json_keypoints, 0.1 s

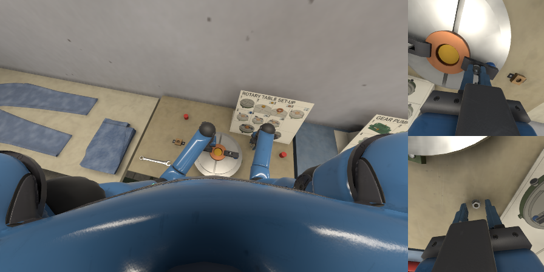R 409 -354 26, 0 0 -100, 98 17 0, 42. L 375 -33 119, 0 0 -100, 8 100 0, 16. Base. Camera 91 -3 890, 42 -2 -91, -5 -100 0
{"right": {"points": [409.3, -354.3, 146.0, 378.7, -359.8, 26.1, 439.5, -349.1, 25.9]}, "left": {"points": [374.6, -32.9, 239.1, 376.2, -15.5, 119.0, 373.3, -51.4, 119.2]}, "base": [0.0, 0.0, 0.000]}

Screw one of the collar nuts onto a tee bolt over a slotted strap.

{"right": {"points": [409.7, -353.9, 136.6, 384.5, -358.5, 16.7, 434.5, -349.6, 16.6]}, "left": {"points": [374.8, -31.7, 237.8, 379.5, -23.4, 117.8, 370.2, -41.1, 117.9]}, "base": [0.0, 0.1, 0.000]}
